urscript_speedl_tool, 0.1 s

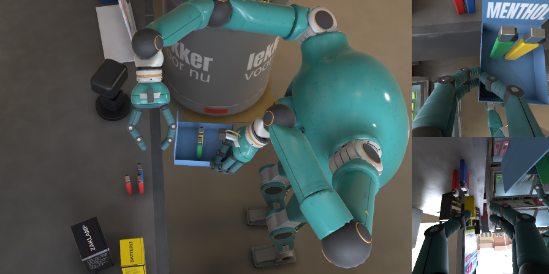R -56 1014 586, 9 64 -76, 99 -1 10, 32, tips 0 -25 146, 12 24 147, -12 24 147. L 106 1099 588, -50 87 0, 4 3 100, 0, tips 0 7 145, 12 -7 146, -12 -7 146. Camera 1163, 6 86 51, 100 -7 0

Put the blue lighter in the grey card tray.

speedl(in_tool([0.084, -0.099, 0.131, 0.00, 0.00, 0.00]), a=5) # right
rq_move(190) # right
set_thumb([0.000, 0.000, 0.000]) # right
set_index([0.000, 0.000, 0.000]) # right
set_middle([0.000, 0.000, 0.000]) # right
speedl(in_tool([0.000, 0.000, 0.000, 0.00, 0.00, 0.00]), a=5) # left
rq_move(255) # left
set_thumb([0.000, 0.000, 0.000]) # left
set_index([0.000, 0.000, 0.000]) # left
set_middle([0.000, 0.000, 0.000]) # left
